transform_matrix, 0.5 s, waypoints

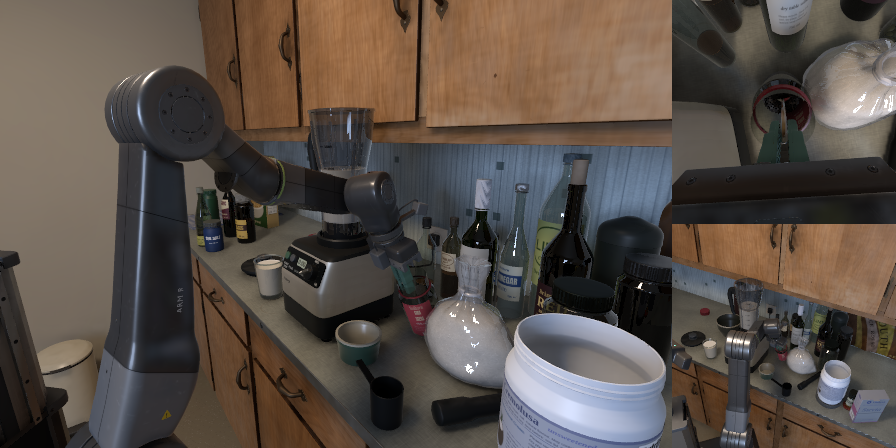R 399 417 131, 31 24 -92, 61 -79 0, 8. Camera 384 -287 450, -18 95 -25, 98 18 -3
matrix: 0.725 0.614 0.311 0.399 0.564 -0.789 0.242 0.417 0.394 0.000 -0.919 0.131; gripper: 0.008

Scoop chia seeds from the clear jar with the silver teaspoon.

matrix: 0.597 0.613 0.518 0.385 0.464 -0.790 0.400 0.406 0.655 0.002 -0.756 0.121; gripper: 0.000
